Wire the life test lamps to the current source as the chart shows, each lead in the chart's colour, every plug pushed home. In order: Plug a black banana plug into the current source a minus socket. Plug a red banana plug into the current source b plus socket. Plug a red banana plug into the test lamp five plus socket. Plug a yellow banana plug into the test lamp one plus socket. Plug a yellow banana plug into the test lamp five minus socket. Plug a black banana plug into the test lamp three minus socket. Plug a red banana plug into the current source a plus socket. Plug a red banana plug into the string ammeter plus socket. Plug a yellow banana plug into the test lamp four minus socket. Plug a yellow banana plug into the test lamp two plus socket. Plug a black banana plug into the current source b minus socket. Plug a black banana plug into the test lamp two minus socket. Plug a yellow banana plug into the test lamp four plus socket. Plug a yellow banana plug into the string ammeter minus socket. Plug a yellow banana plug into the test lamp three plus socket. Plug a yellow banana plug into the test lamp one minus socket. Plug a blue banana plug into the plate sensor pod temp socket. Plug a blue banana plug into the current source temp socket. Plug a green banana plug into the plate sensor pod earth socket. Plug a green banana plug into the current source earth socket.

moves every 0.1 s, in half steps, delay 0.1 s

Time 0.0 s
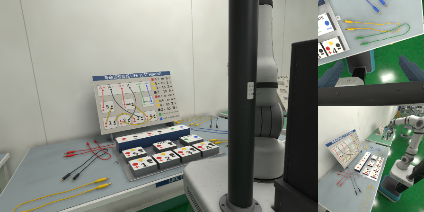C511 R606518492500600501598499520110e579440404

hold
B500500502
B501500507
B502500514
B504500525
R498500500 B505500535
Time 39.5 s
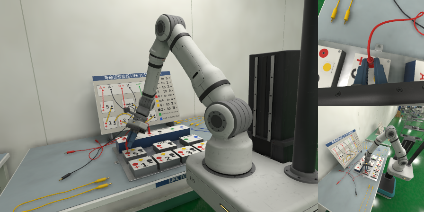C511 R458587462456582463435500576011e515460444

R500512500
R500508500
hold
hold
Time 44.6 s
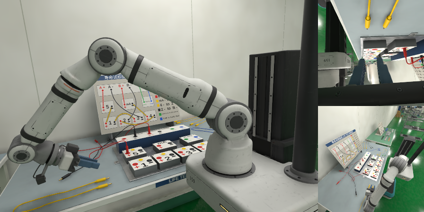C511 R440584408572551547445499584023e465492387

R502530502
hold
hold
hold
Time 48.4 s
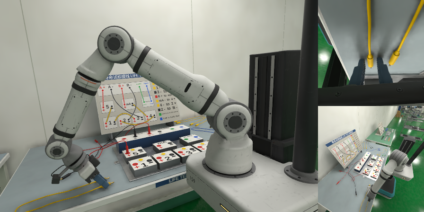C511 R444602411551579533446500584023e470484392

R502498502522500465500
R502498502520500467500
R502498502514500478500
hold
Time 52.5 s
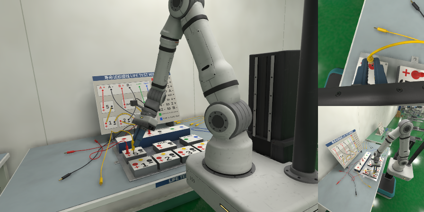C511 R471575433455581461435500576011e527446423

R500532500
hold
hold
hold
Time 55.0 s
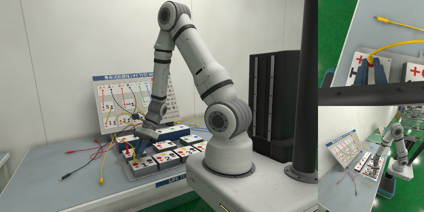C511 R471588433455581462435500576011e519453433

hold
hold
hold
R500510500
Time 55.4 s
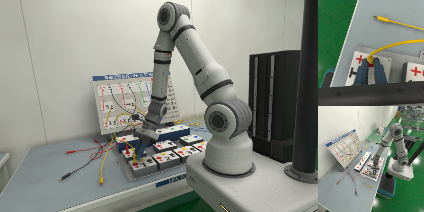C511 R471588433455581462435500576011e519453433

R498518500
R498524498
R496526498
hold
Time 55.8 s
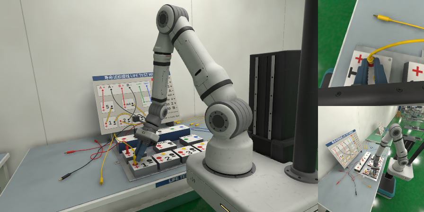C511 R471591433455580461435500576011e517454435

hold
R498508500
R500502500
R500500502
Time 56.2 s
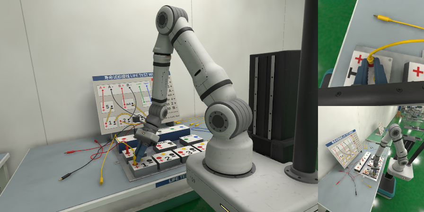C511 R471591433455580461435500576011e517455435

hold
hold
R500500502502500500512
hold
hold
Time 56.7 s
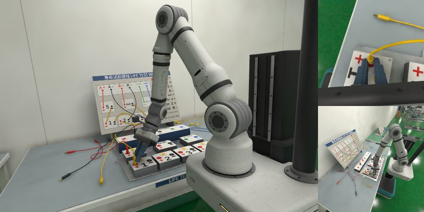C511 R471591433455581461435500576011e517455435

hold
hold
hold
R500496500
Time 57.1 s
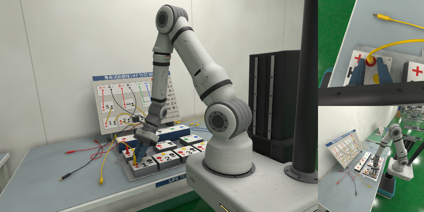C511 R471591434455581462435500576023e517454435

R509476507
R518450516
R529424523
R533414526500502498500
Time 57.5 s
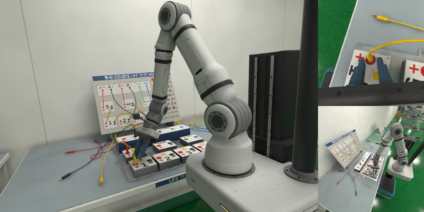C511 R473586435455581462435500576023e521451432

R525420525507516489500
R510436521514530478500
R495460511517538472500
R484478504515540472500
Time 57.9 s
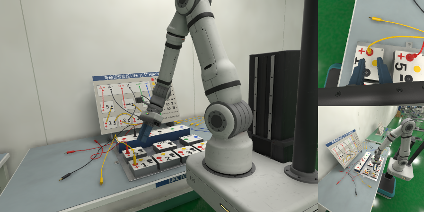C511 R478570440457586470443500582023e536442417

R480490500513538472500
R477492497511538473500
R477494495509536473500
R477496493507536473500
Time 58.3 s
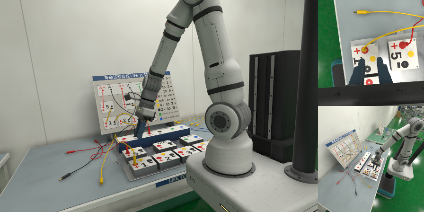C511 R474567440470595489467500594023e538440408

R475498491504540469500
R473498489504542467500
R470498487502544466500
R470498483500546464500
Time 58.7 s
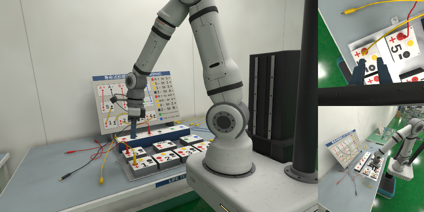C511 R469566438488599499493500600023e533441406

R468498482496548464500
R465498480494546464500
R465500478490546467500
R463500476486546467500
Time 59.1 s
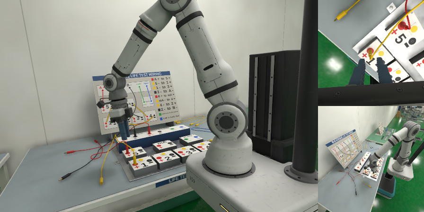C511 R462565435512599497525500597023e519445409

R463500474484546468500
R463500474482544470500
R463500472479544472500
R461502472477544473500
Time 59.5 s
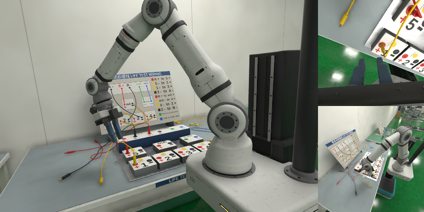C511 R455565429531593480554500584023e505453414

R461504474475546475500
R461506472473546477500
R461508474471546479500
R461512474470544481500
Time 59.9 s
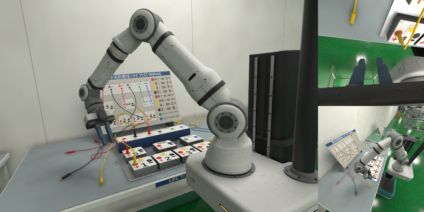C511 R447566424537581454578500563023e494463421

R461524476468544484500
R465536478468544488500
R476564487477534491500
R487586491485520496500
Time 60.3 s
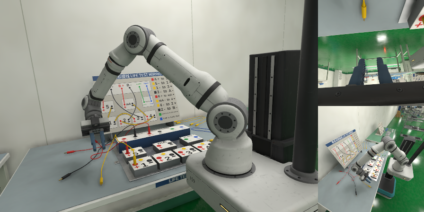C511 R439571419527564429593500536023e487473429

R496590496
R498574498498502500500
R500542500
R502516500
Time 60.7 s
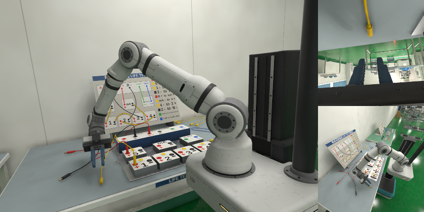C511 R437587418522559422596500527023e480484434

hold
hold
hold
R500518502498500500500
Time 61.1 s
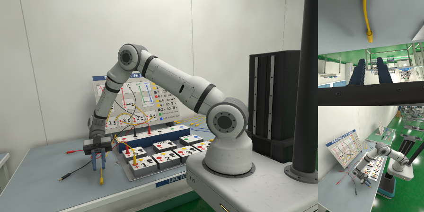C511 R437589418522559422596500527023e479485434

R500536504496500500500
R500548504496500498500
R500548502
R502542500
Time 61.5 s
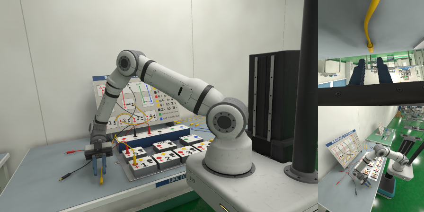C511 R438598418523557421596500528023e476492437

R500532502
R500516502
hold
hold
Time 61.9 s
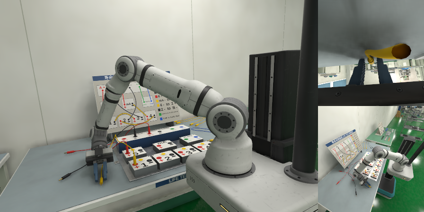C511 R438602419523557421596500527023e475495438

R500498500500500500477
hold
hold
hold
hold
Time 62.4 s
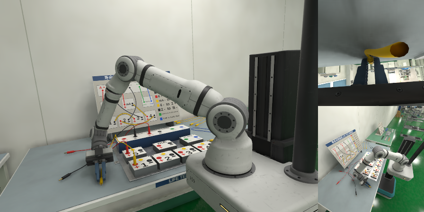C511 R438602419523557421596500527011e475495438

hold
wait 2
R500472500
R500444500
R500414500
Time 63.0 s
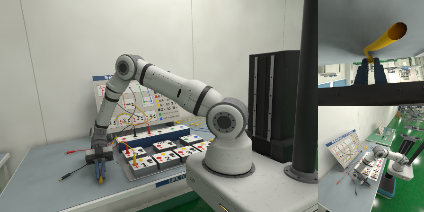C511 R438597419523557421596500527010e477491437

R502400500
R502384500500498500500
R504380504504494502500
R514388516517484506500
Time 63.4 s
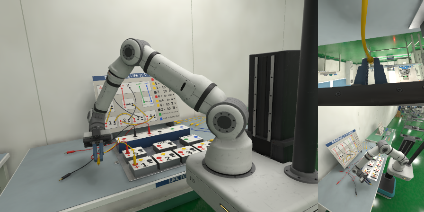C511 R438575419523558422596500529010e485477432

R526406529529476511500
R537434540536470514500
R540458548540466517500
R540478554541466521500
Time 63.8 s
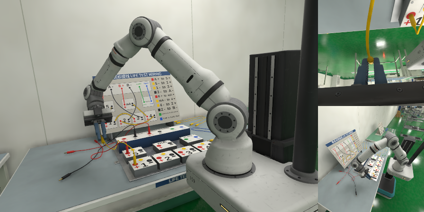C511 R443561425529574439590501544010e493465426

R543486555539466524500
R545490557537466526500
R543494559537464528500
R543496557536466530500
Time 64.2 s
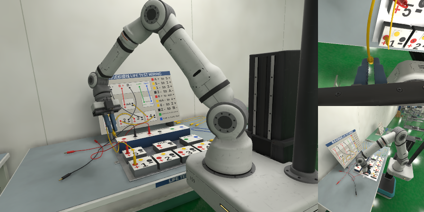C511 R452558436525591468577501564010e505455420

R541498558534466532500
R541498558530466535500
R539500556528466537500
R539502556526466537500
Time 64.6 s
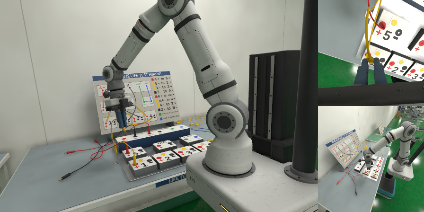C511 R460557448507600494559501581010e520446414

R536502552525466539500
R532502549521468540500
R529502543517470540500
R524504537514472535500
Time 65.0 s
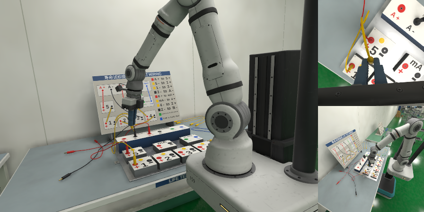C511 R468558459475597508536501593010e537441409

R520506532512476531500
R517506524509478527500
R514508520507480523500
R512512517505482524500
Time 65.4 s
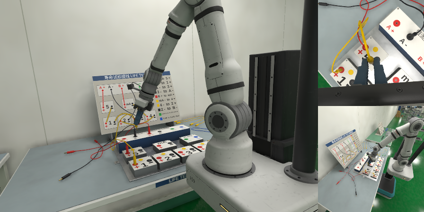C511 R471559465458590510523500597010e540440409

R508520515505482524500
R506538513504486520500
R503558510504490514500
R500576504503494508500
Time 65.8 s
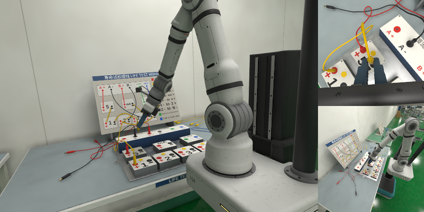C511 R473567468444583506512500599010e537443419

R500582502
R500572500
R500556500
R500530500
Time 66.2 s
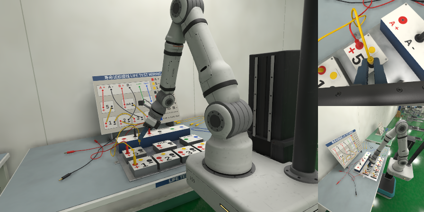C511 R473580468443582506510500599010e531447429

hold
hold
hold
hold
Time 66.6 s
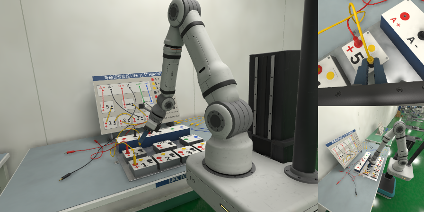C511 R473583468443582506510500599010e528449433

R498508498
R498516498
R498520500
R500516500
R500514500
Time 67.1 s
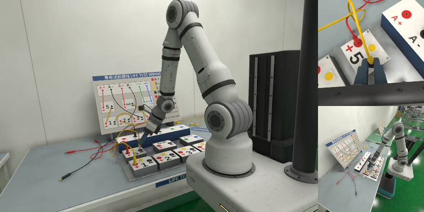C511 R473586468443582506510500599010e526451436

R500514500
hold
hold
hold
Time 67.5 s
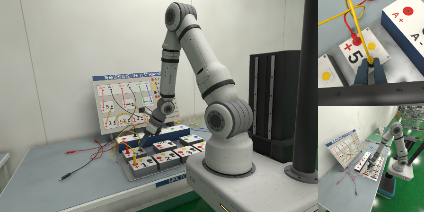C511 R473587468443582506510500599010e525452437

R498512500
R498520500
R498524500
R496524500
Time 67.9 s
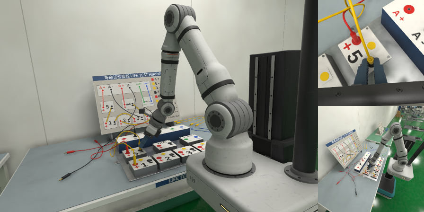C511 R473589468442581506510500599010e524454439

R496522500
R498514500
R498506500
R500500500
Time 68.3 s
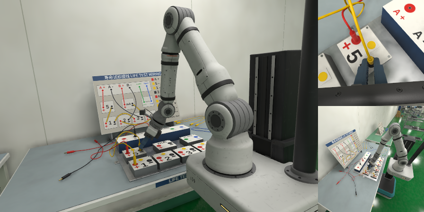C511 R473590468441581506510500599010e524454440

R500498500
hold
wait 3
R500498500500500500513
hold
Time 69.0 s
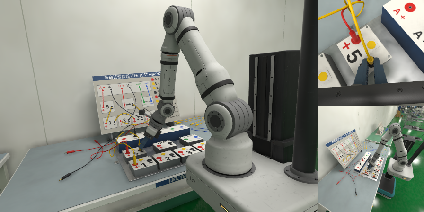C511 R473590468443582506510500599010e524454439

hold
hold
hold
hold
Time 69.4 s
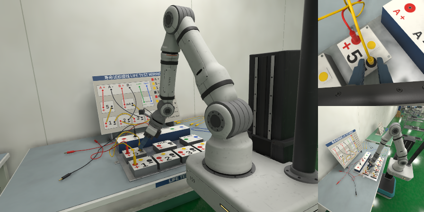C511 R473590468443582506510500599023e524454439

R506486499
R518462498
R532436496
R543416493
R541412493498504498500
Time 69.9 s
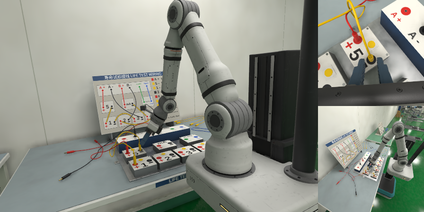C511 R477581467443582506510500599023e533447429

R534418494497510492500
R517440492496516486500
R499462492496520482500
R487480491496522480500
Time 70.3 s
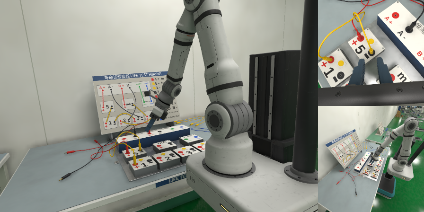C511 R483567466447584509516500599023e542441415

R481488492496522480500
R479492490494522483500
R477494491494522483500
R473496489492524483500
